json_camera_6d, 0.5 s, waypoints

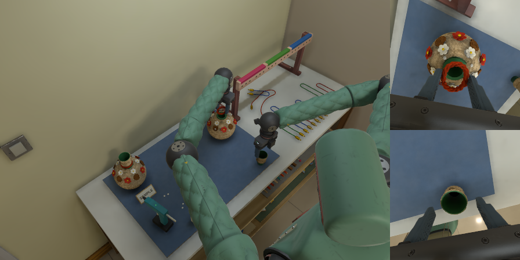R 334 102 1485, 4 66 75, 78 -48 39, 76. L 139 -107 1560, 4 66 75, 80 43 -42, 49. Base. Camera 2083, -4 -66 -75
{"right": {"position": [0.334, 0.102, 1.485], "rotation": [-0.619, -0.578, 0.532, 0.785, -0.485, 0.386], "gripper": 0.076}, "left": {"position": [0.139, -0.107, 1.560], "rotation": [0.603, -0.612, 0.512, 0.797, 0.432, -0.422], "gripper": 0.049}, "base": [0.000, 0.000, 0.000]}

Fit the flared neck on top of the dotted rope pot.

{"right": {"position": [0.334, 0.108, 1.491], "rotation": [-0.619, -0.577, 0.532, 0.785, -0.485, 0.386], "gripper": 0.076}, "left": {"position": [0.140, -0.097, 1.572], "rotation": [0.602, -0.613, 0.511, 0.797, 0.431, -0.422], "gripper": 0.049}, "base": [0.000, 0.000, 0.000]}
